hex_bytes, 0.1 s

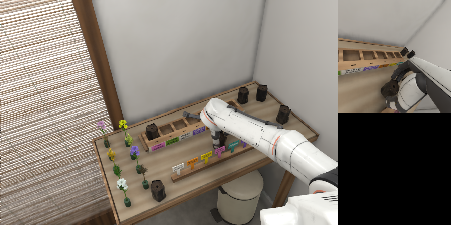R 146 842 727, 1 100 0, 45 0 89, 61, tips 21 25 177, 34 107 178, 9 107 178, -14 57 94, -30 55 84. Base. Camera 918, -5 68 73, 100 8 0

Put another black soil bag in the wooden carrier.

80080081480080080094C8017C880D80D80980080081580D8007F38248007F3833800800800
